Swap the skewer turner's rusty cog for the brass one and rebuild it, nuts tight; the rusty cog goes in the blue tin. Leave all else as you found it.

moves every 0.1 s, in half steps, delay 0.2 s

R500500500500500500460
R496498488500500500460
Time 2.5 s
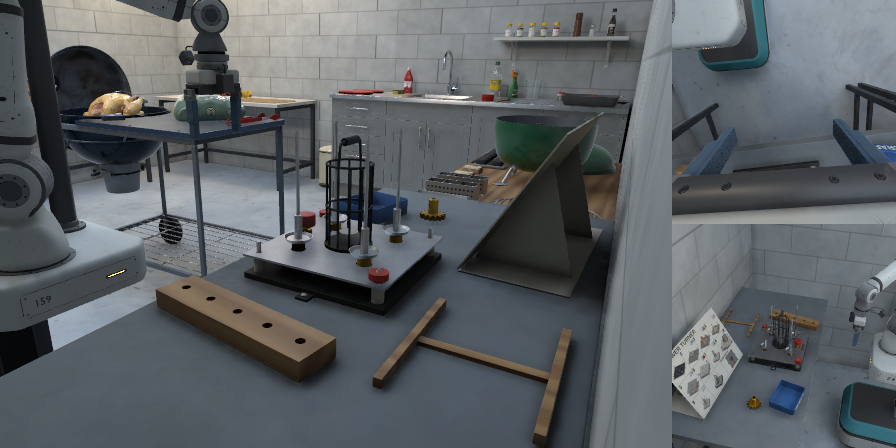C518 R434539522500600500555500583110e348460492

R492492470500502500460
R487486442500504500460
R482480418500506500460
R477478400500508500460
R474476393500508500460
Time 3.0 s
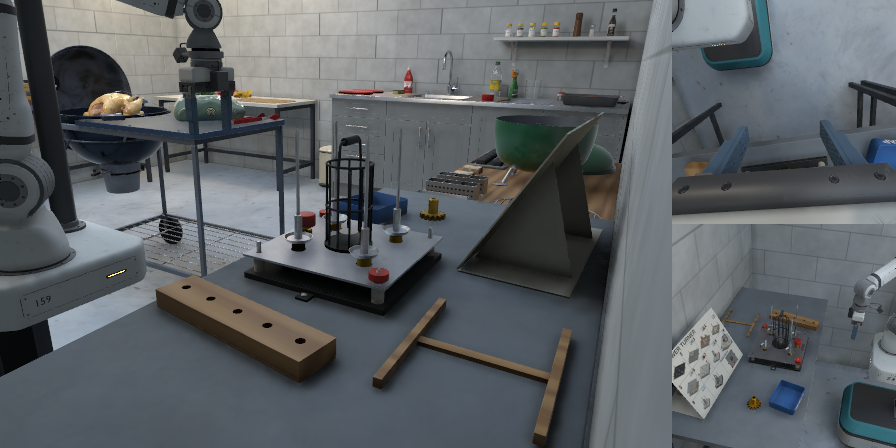C518 R431536508500600500558500582067e343459490

R473476391498508501460
R475474390498508501500
R474476388498508501500
R474476388498508501500
R474476388498508501500
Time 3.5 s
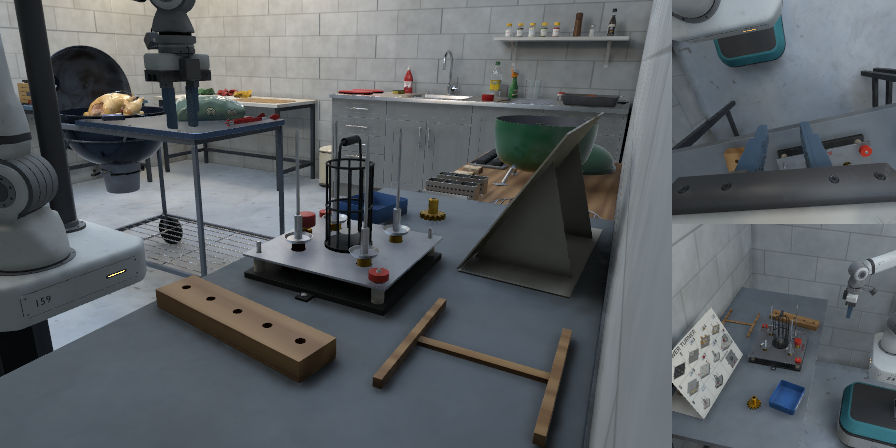C518 R425530483500600501563499578027e333460490

R476474389497508499500
R476474389497508499500
R474474388498508501500
R476476387498508501500
R476476387498508501500
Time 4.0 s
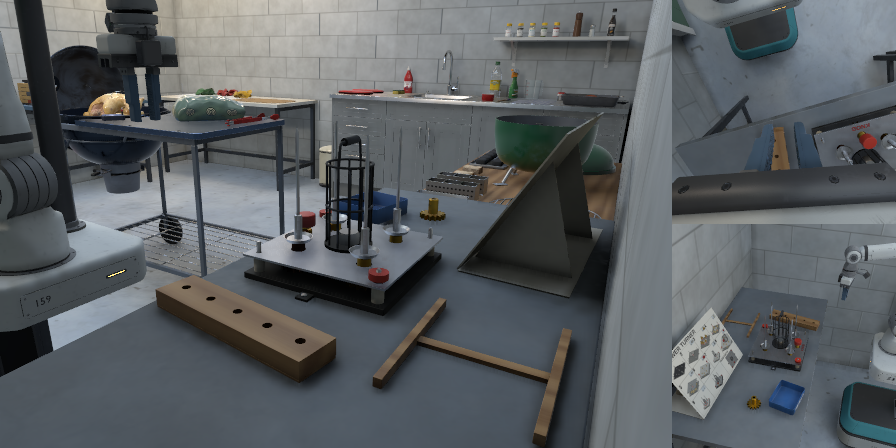C518 R417523451500600501569499572023e333460493

R476476389498508501500
R476474387498508501500
R476476392498508501500
R476478396498508501500
R480482414498506501500
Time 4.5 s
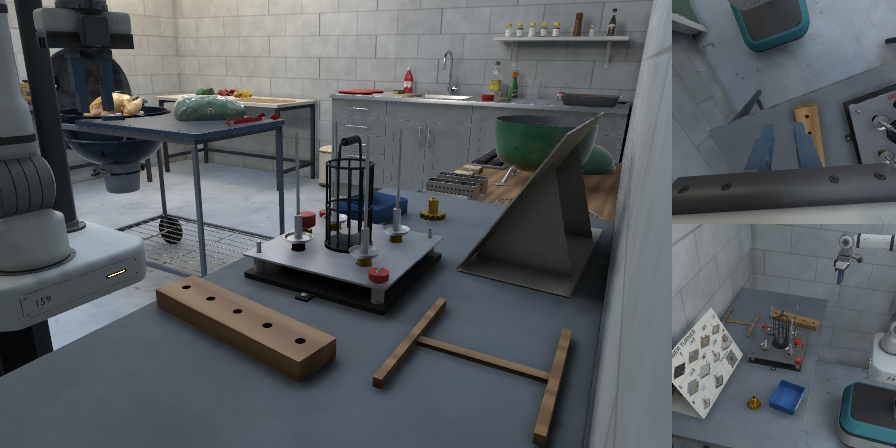C518 R410517423500600500574500567023e342459489

R487486437500504500500
R494492465
R497496486498502501500
hold
hold
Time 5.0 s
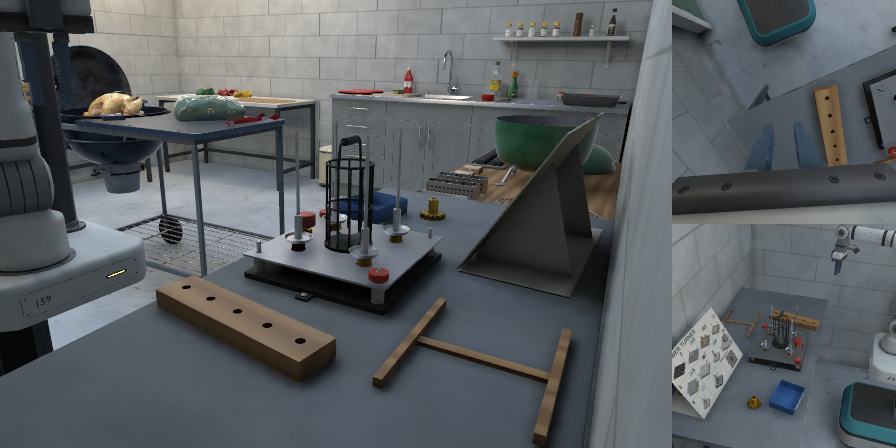C518 R408515412500600500576500565023e347460483

hold
B500500503
B500500512
B500500525
B500500542
R503500501 B500500557
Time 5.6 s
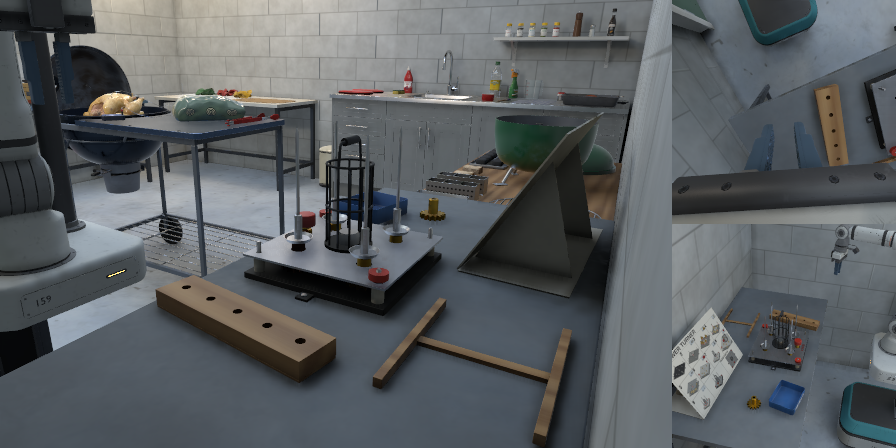C518 R409514413500600500575500566023e347460483

B500500571
B500501584
R501500502 B501501595
R501500502500498500500 B501502603
R502500501 B501502610
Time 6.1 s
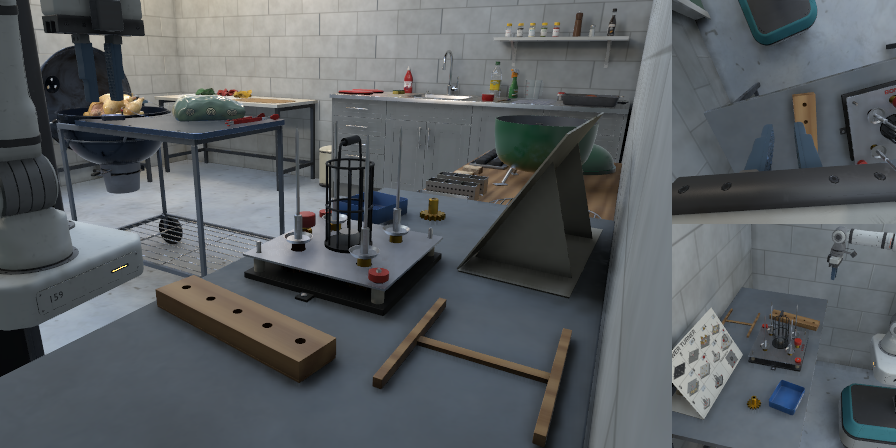C518 R425514431500600500560500580023e350460486

B501502615
B502504615
B500503613
B499503605
B501507594
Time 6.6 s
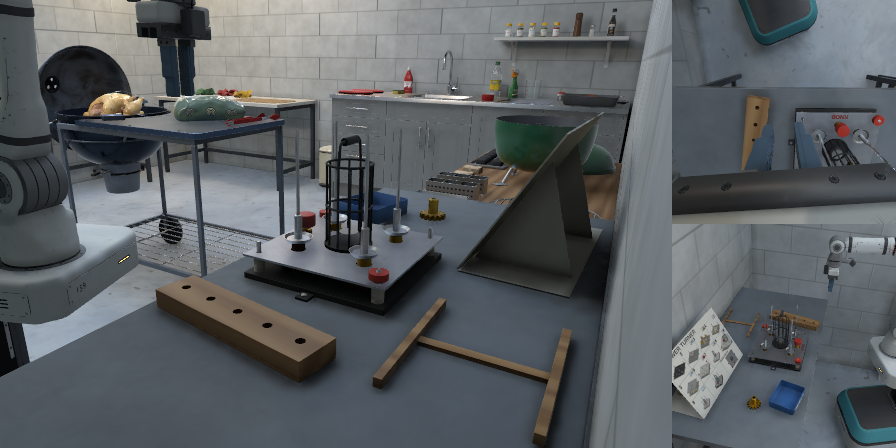C518 R440514460500600500533500594023e352460491

B499505582
B498506572
B499508556
R503502503 B499508545
B501508531
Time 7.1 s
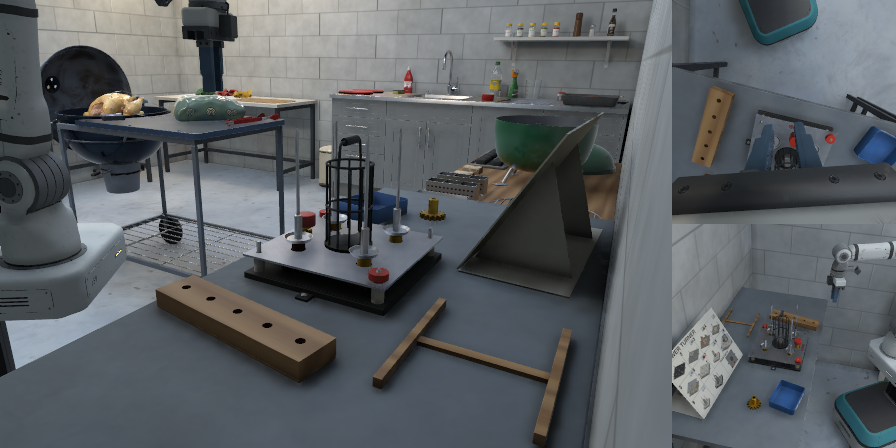C518 R445515482500600500515500599023e353460496

R499500498 B506509517
R502502501500502500500 B514508502
R501500496 B524508485
B533506465
B541505450
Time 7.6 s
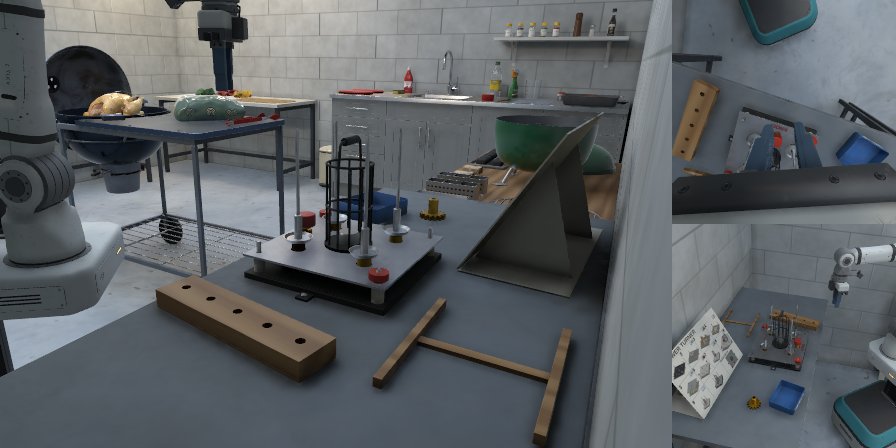C518 R451514489500600500511500599023e357460498

R501500498 B547503436
B551501426
B554499420
R500500498 B554497420
R500500498 B551496423
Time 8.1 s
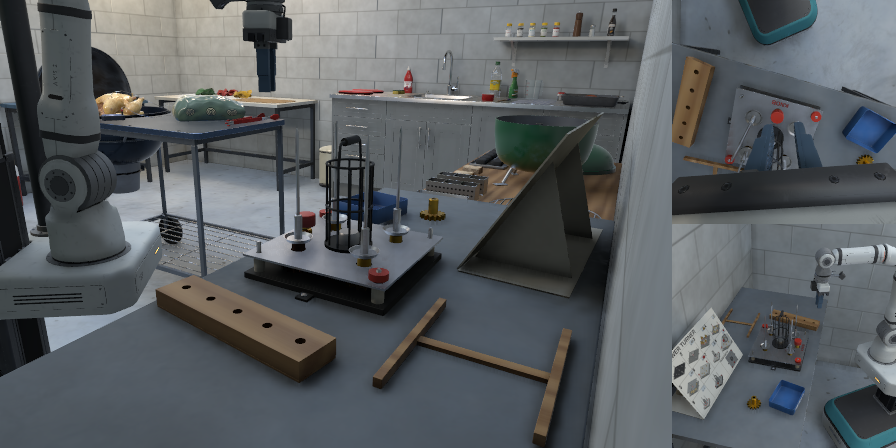C518 R472514481500600500520500598023e380460500

B546495430
B540494440
B531493454
R498500502 B520493468
B509491485
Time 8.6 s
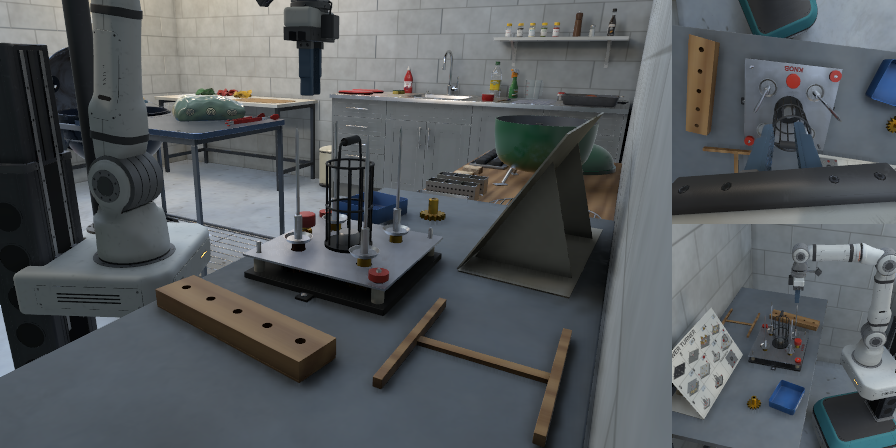C518 R489515464500600500536500593023e402460497

R498498504
hold
hold
R502502498
hold
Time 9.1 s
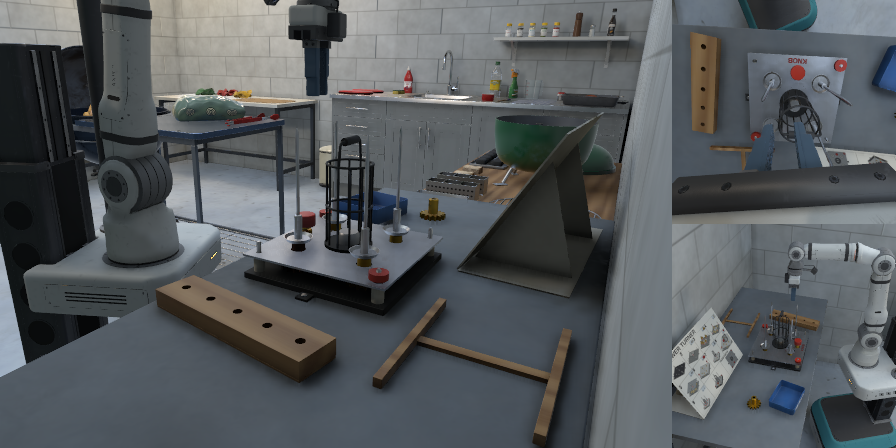C518 R491514462500600500538500593023e404460497

hold
hold
B500500500 E499500
E484501
E455502
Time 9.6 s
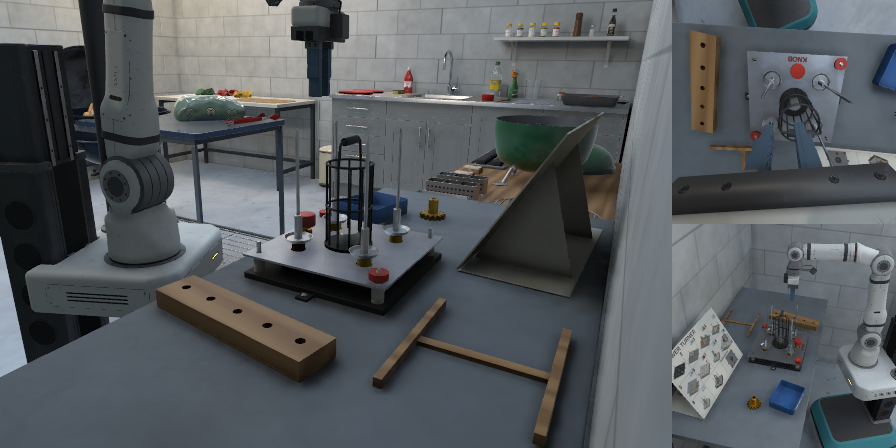C518 R491514462500600500538500593023e405460497

E421504
E395506
E386506
E398506
E429504
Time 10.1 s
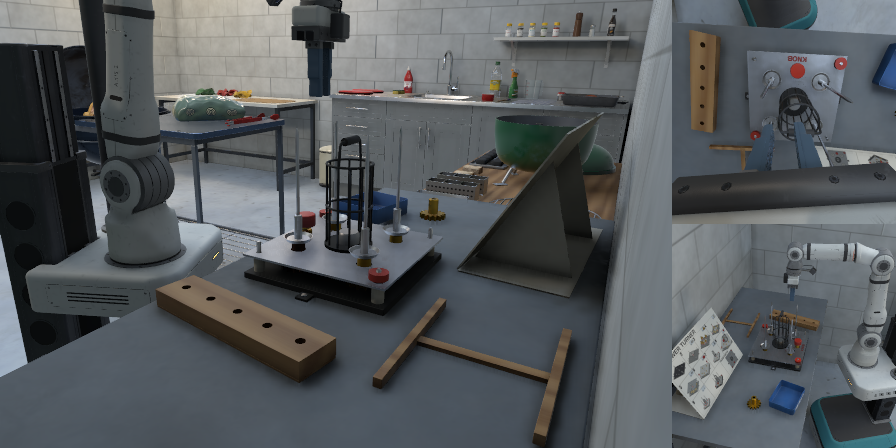C518 R491515462500600500538500592023e405460497

hold
hold
hold
hold
hold
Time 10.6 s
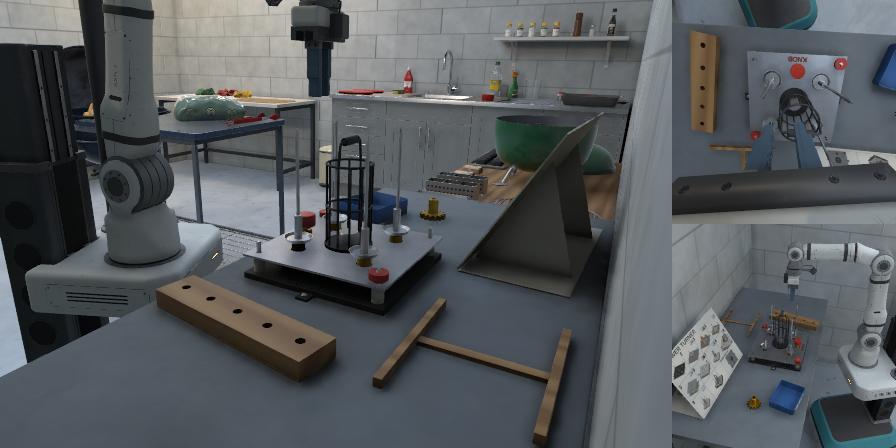C518 R491515462500600500538500592023e405460497

hold
R488514494
R475532488
R461550483
R457558481
R469560483
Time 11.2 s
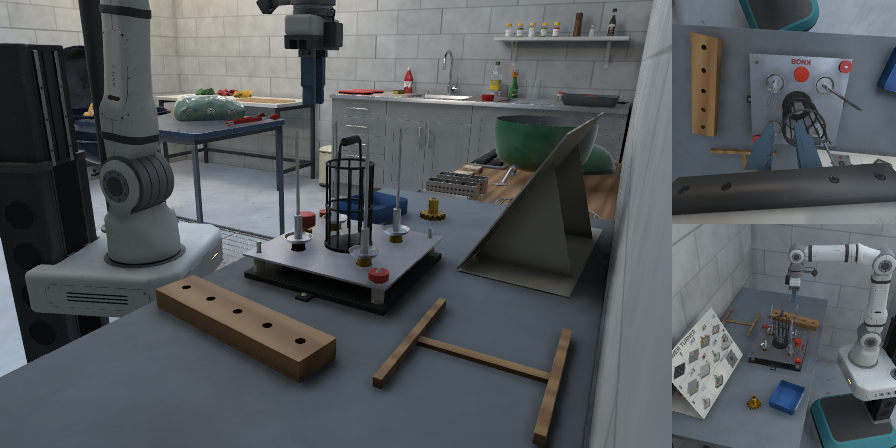C518 R486522459500600500538500593023e402459498

R483558490
R495564496
R497570500
R500562500
R500546500
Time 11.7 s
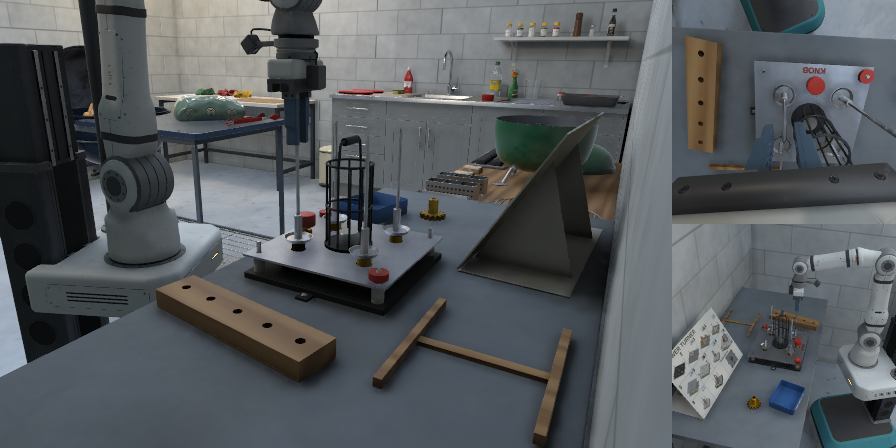C518 R482539457500600500538500593023e401459498

R500526500
hold
hold
R500498500500500500477
hold
hold
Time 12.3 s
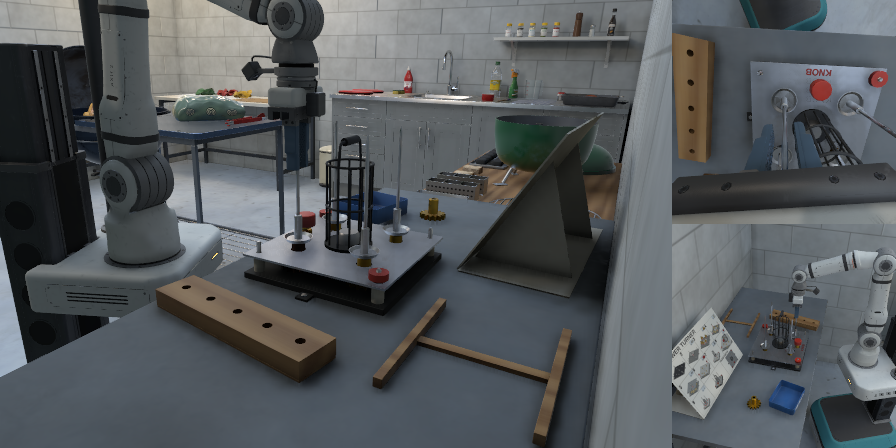C518 R482544457500600500538500593023e402459498

hold
hold
hold
hold
hold
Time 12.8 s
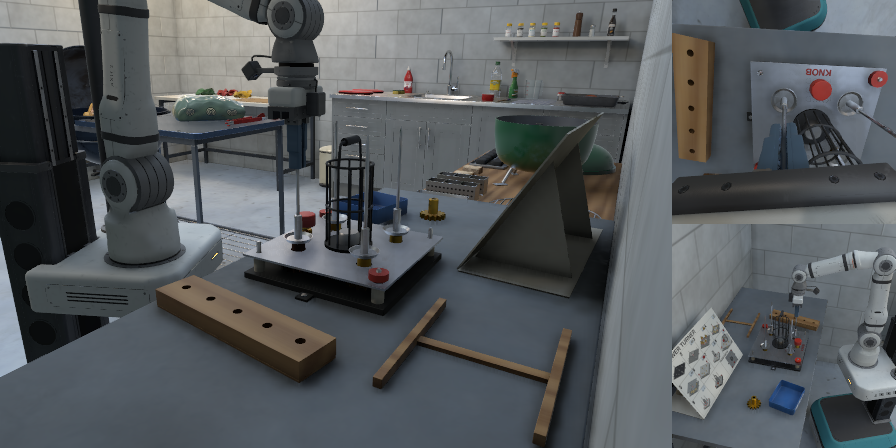C518 R482544457500600500538500593006e402459498

R500488500
R500472500
R500456500
R499450498
R501452484
R503460466
R505476438
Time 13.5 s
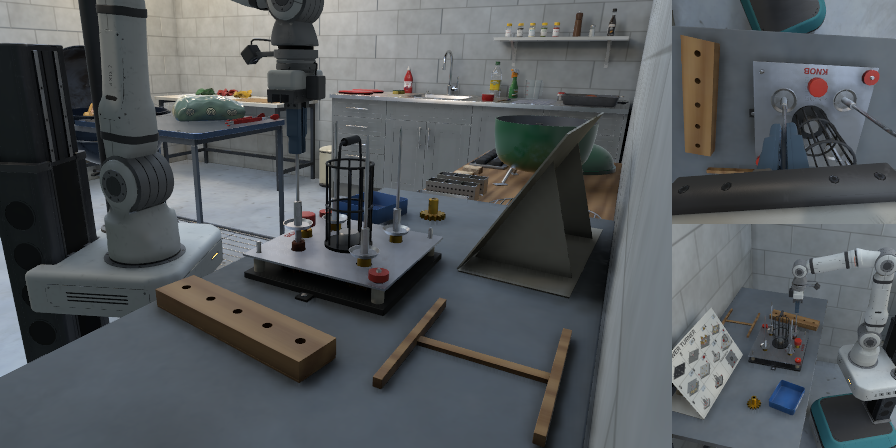C518 R482534456500600500538500593006e400459498

R508492417
R509506401
R508514397
R507518395
R508520397
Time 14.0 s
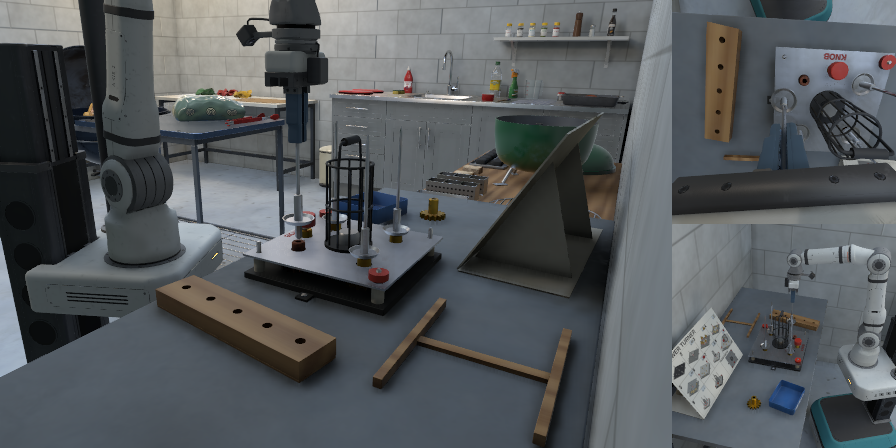C518 R484532435500600500538500593006e410461490

R508522397
R508524397
R508524397
R509524398
R508522404
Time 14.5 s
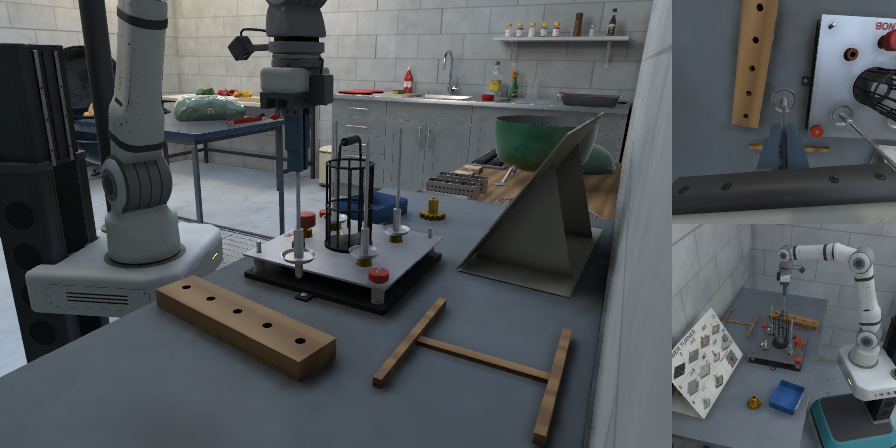C518 R485537411500600500538500593006e422466474

R506520415
R505514438
R504508461
R501504480
R500502490
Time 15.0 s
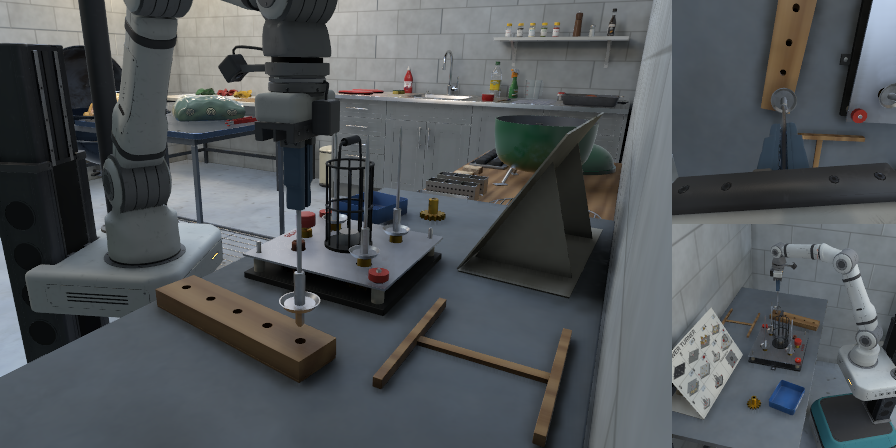C518 R487542389500600500538500593006e429473461

hold
hold
hold
R500508500
R500520500
R500534500
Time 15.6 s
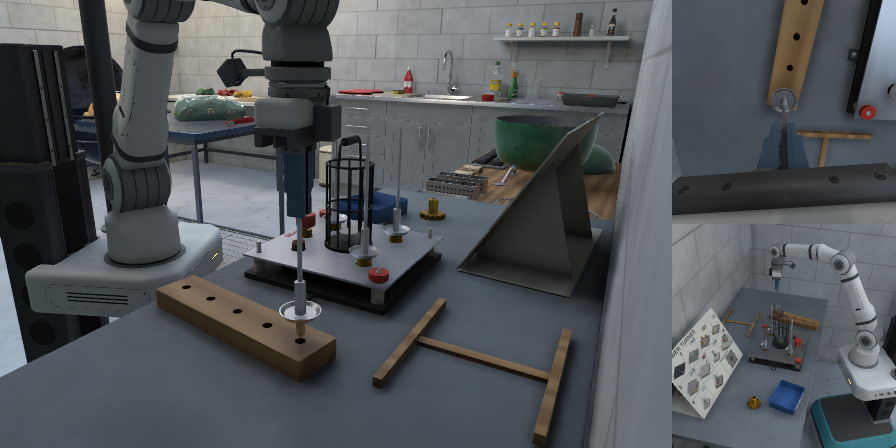C518 R487543387500600500538500593006e430474460

R500538500
R500532500
R500520500
R498508501
hold
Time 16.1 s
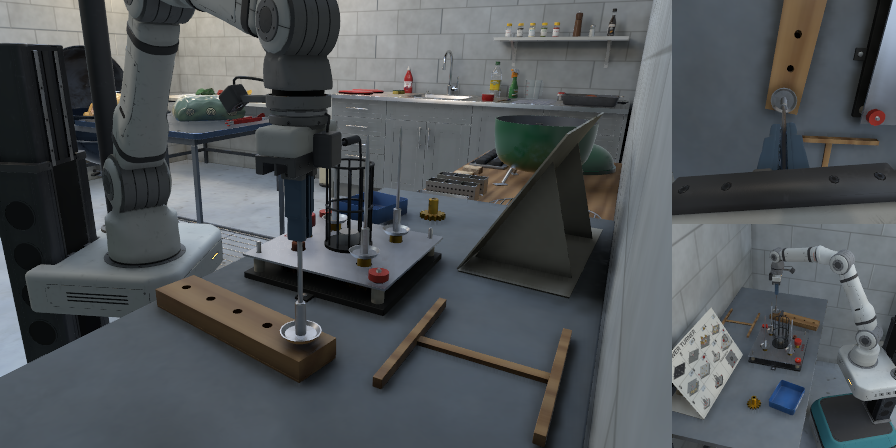C518 R487551387500600500538500593006e430475459

hold
hold
R500500500500500500500
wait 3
R500500500500500500517
hold
hold
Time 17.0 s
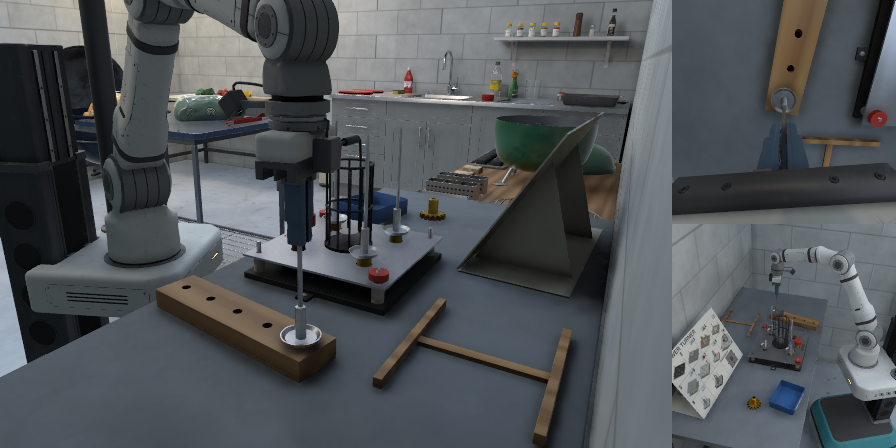C518 R487551387500600500538500593010e430474459

hold
hold
hold
hold
hold
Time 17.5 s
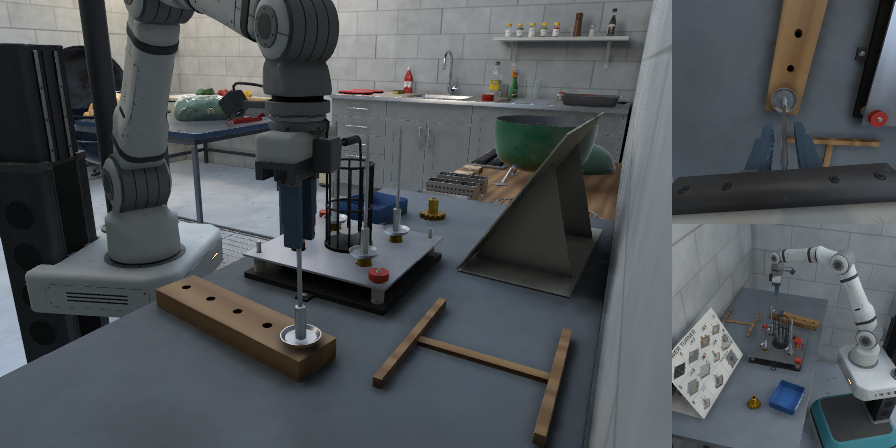C518 R487551387500600500538500593023e430474459

R500486500
R500472500
R498452501
R498438501
R500434500
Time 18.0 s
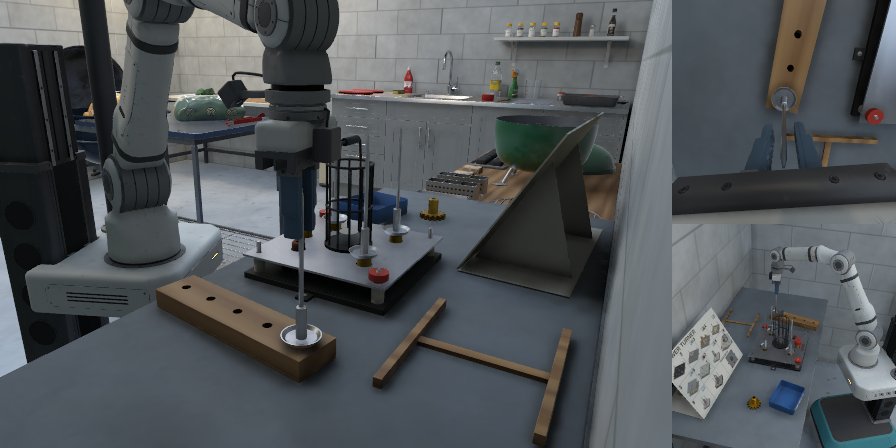C518 R487546387500600500538500593023e430474460

R502438503
R508446519
R518450539
R529454570
R539458595
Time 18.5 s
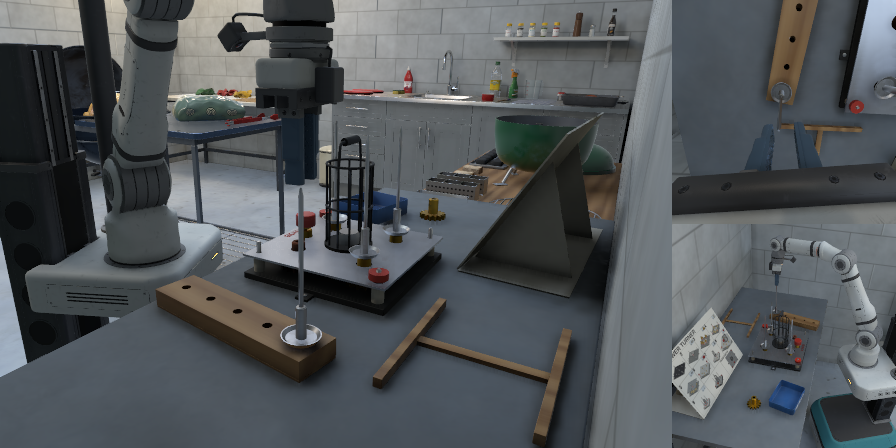C518 R490529393500600499538500592023e429472463

R547462613
R549466619
R552472620
R549476619503500500500
R546486612
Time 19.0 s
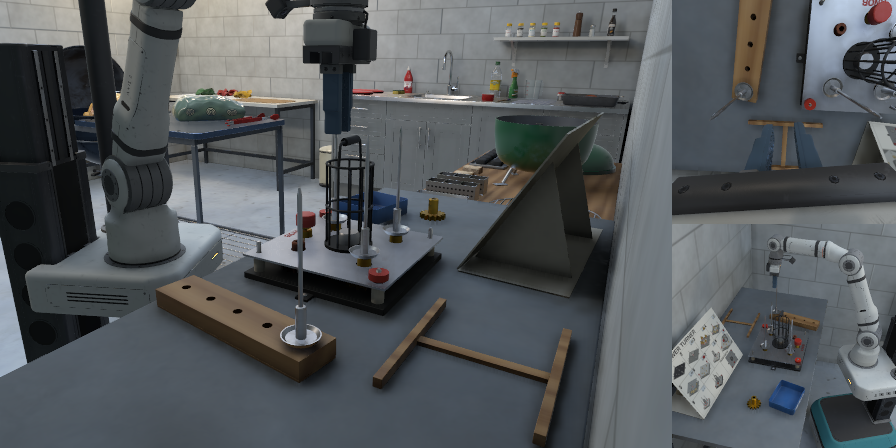C518 R501521419500600499538501592023e427467477

R540500596
R529514565
R517520535
R506518513
R502510506
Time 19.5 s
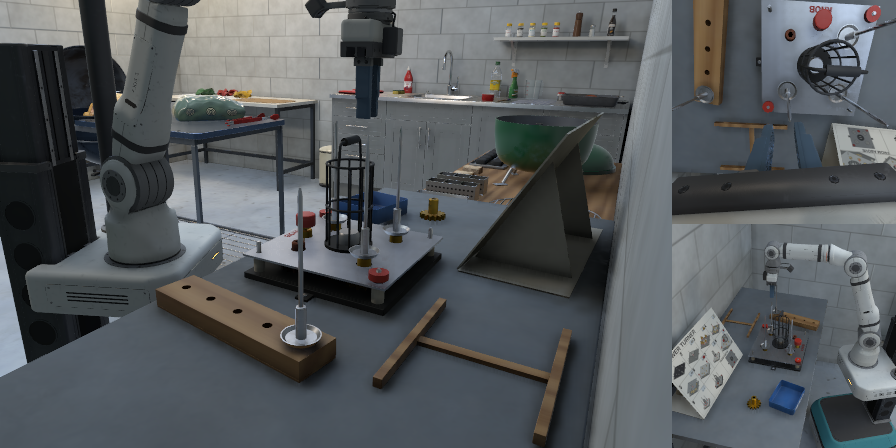C518 R510522440500600500538500593023e428466484

hold
hold
hold
R500514500
R500532500
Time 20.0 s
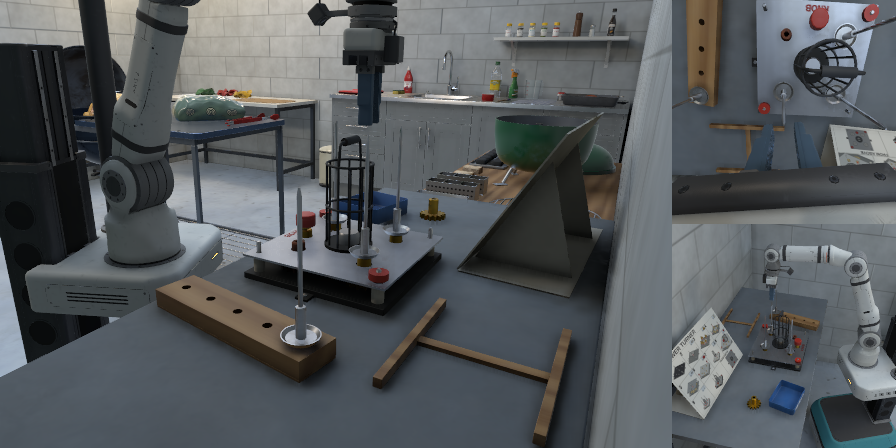C518 R510523441500600500538500593023e428466484

R500548500
R500558500
R500564500
R500562500
R500550500
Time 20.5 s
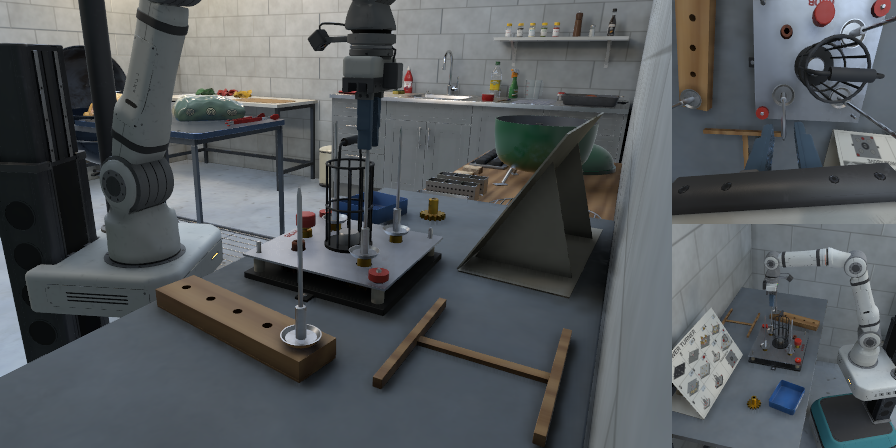C518 R510536441500600500538500593023e429466484

R499534498
R499518498
hold
hold
R501498502500500500478
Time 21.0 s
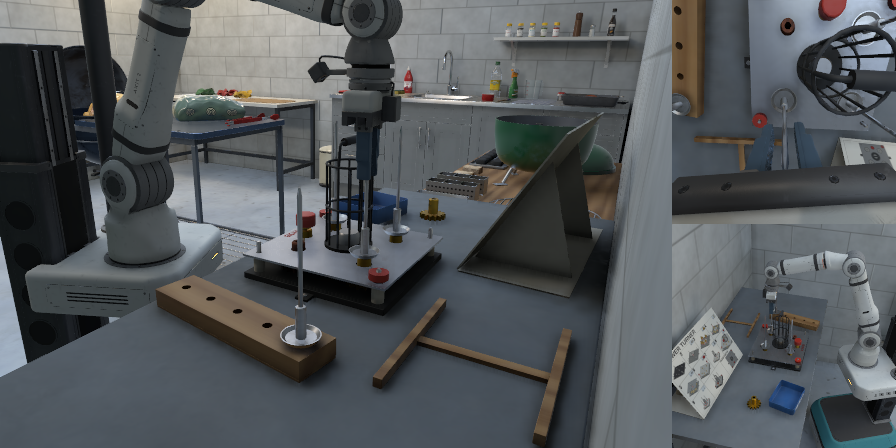C518 R510544441500600500538500593023e430466483

hold
hold
hold
hold
hold
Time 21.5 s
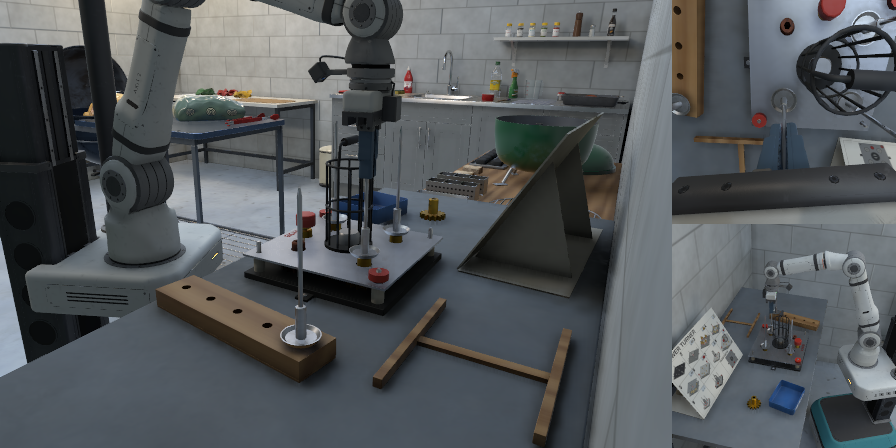C518 R510544441500600500538500593005e430466483

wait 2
R500486500
R500470500
R497456500
R498452497
R487458485
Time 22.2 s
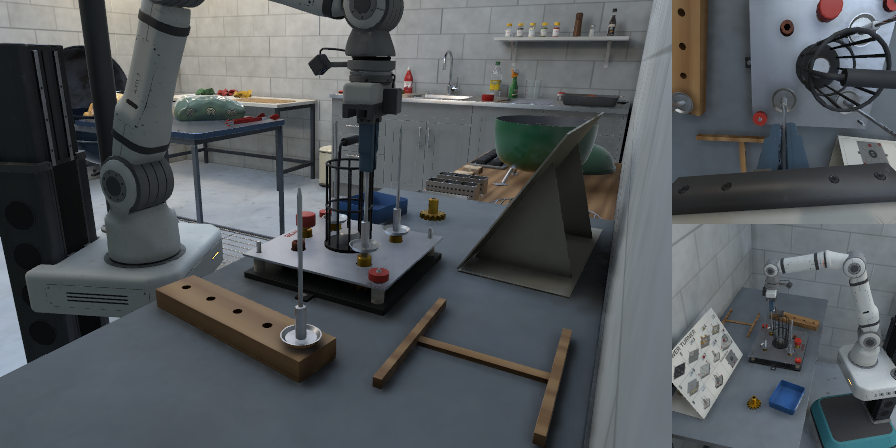C518 R510539441500600500538500593006e429466484

R475472468
R455490443
R441504422
R430516410
R427522410
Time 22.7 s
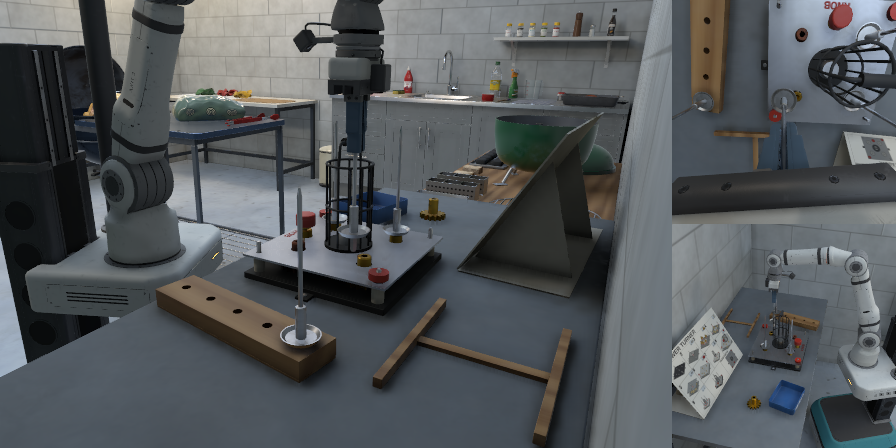C518 R502533430500600501538499593006e425465482

R427526410
R430526410
R432526413
R438524419
R452518438
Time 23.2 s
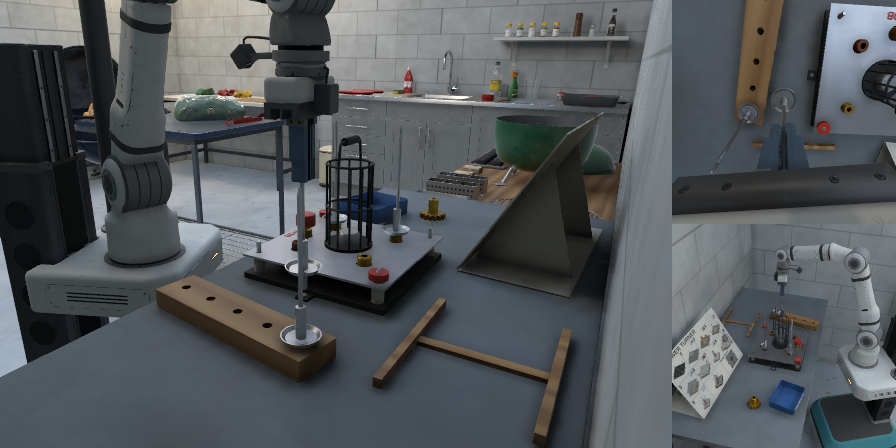C518 R483540407500600501538499593006e421466474

R470510460
R485504481
R491504491
hold
R500500500
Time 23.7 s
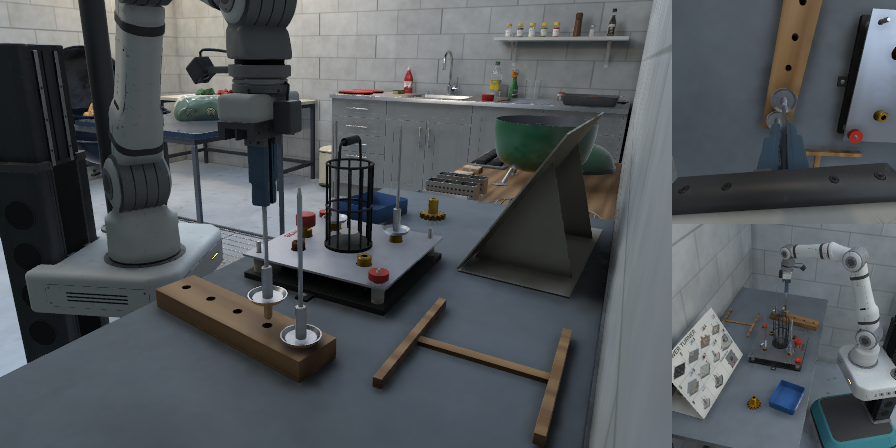C518 R475543397500600500538500593006e420467470

hold
hold
R500510500
R500520500
R500532500
R500536500
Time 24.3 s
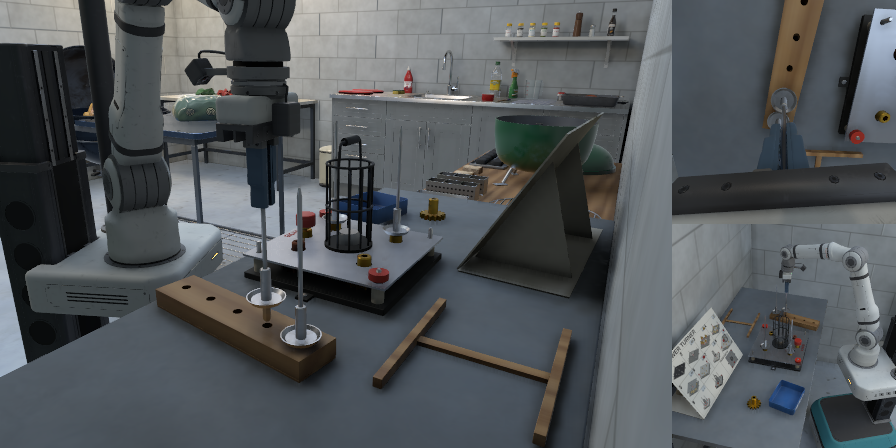C518 R476544397500600500538500593006e420467469

R500532500
R500520500
hold
hold
hold
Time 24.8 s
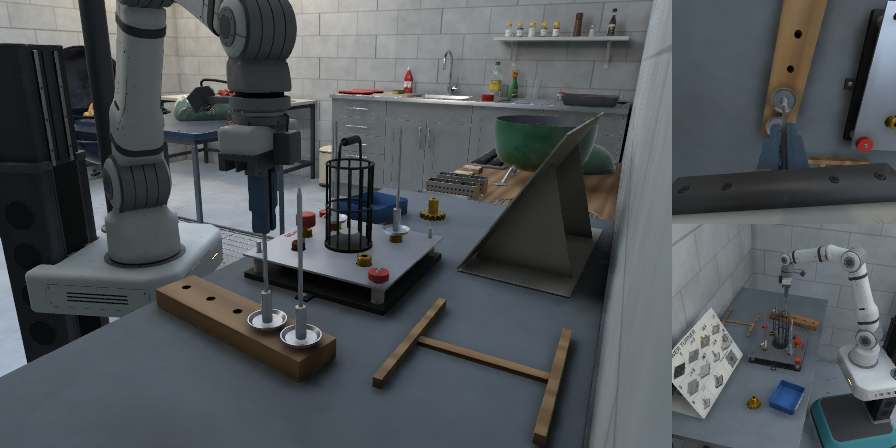C518 R476551397500600500538500593006e421468468

R500500500
hold
hold
hold
R500500500500500500517
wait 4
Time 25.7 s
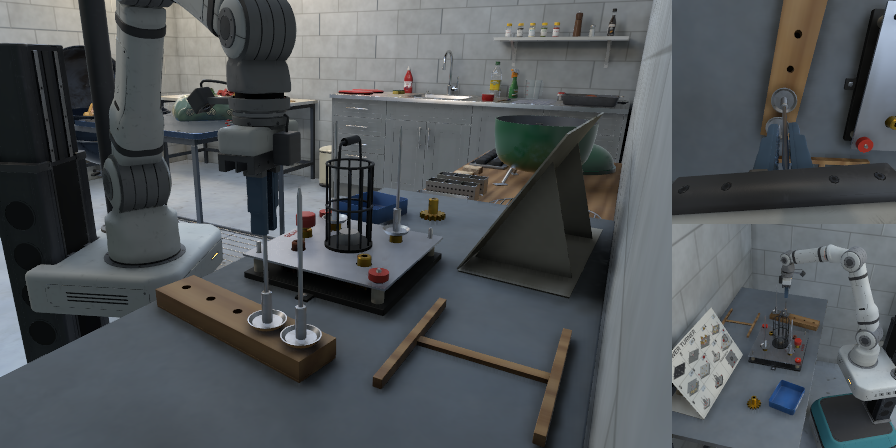C518 R476551397500600500538500593020e421468468

hold
R500486500
R500470500
R500448500
R500436500
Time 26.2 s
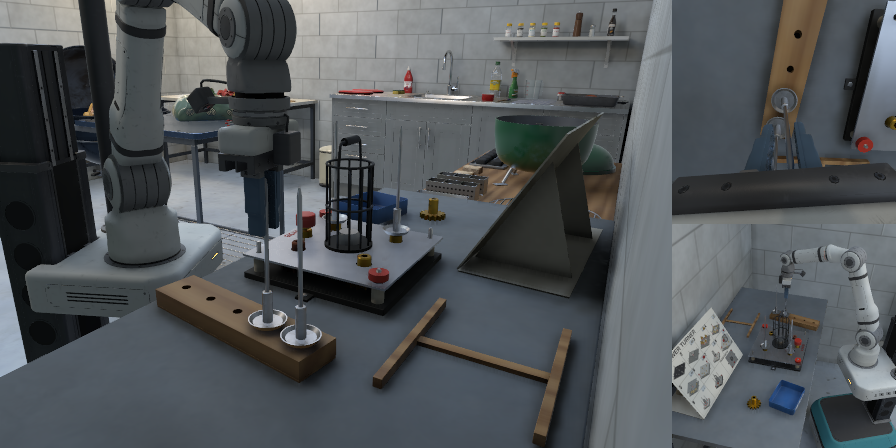C518 R476548397500600500538500593023e421467469

R500434500
R501442504
R504454517
R510462535
R515468563
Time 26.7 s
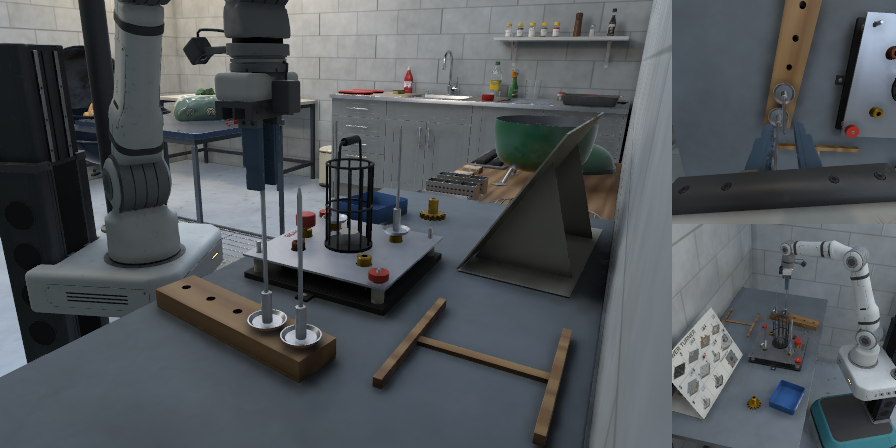C518 R476533398500600500538500593023e419466472

R520470588
R527470608
R530474616500500500500
R529478619
R529478619
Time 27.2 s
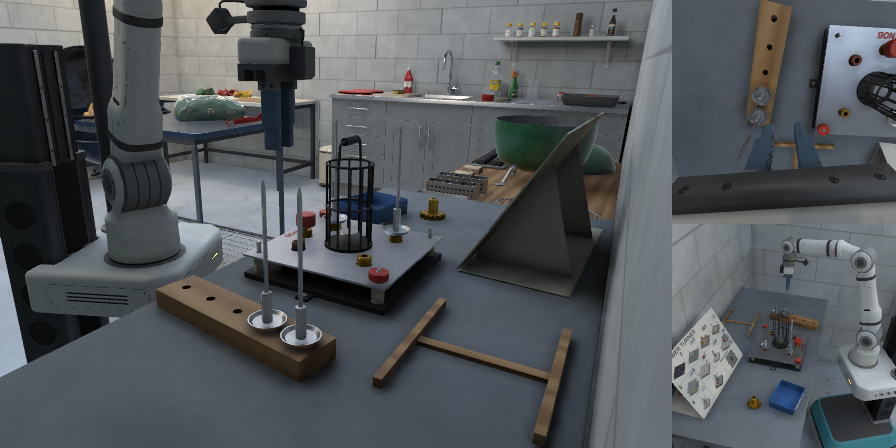C518 R481526418500600500538500593023e414462485

R530480620
R530482620
R530484623
R532486622
R532490622
